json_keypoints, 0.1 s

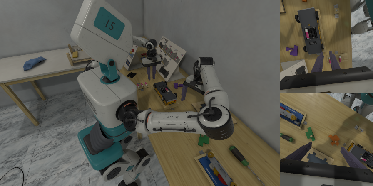R 400 -299 934, 0 0 -100, 0 100 0, 128. L 440 100 898, 1 -1 -100, -94 33 -1, 25. Base. Camera -156 -571 1506, 44 62 -65, 79 -61 -5
{"right": {"points": [399.6, -299.4, 1053.8, 399.6, -373.2, 933.6, 399.6, -225.2, 933.9]}, "left": {"points": [438.7, 101.2, 1018.5, 418.8, 107.8, 898.2, 461.3, 93.0, 898.8]}, "base": [0.0, 0.0, 0.000]}

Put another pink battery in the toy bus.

{"right": {"points": [399.4, -298.9, 1053.9, 399.4, -372.9, 933.9, 399.4, -224.9, 933.9]}, "left": {"points": [420.9, 153.8, 994.5, 399.9, 161.2, 874.4, 442.5, 146.5, 874.5]}, "base": [0.2, 0.1, 0.000]}
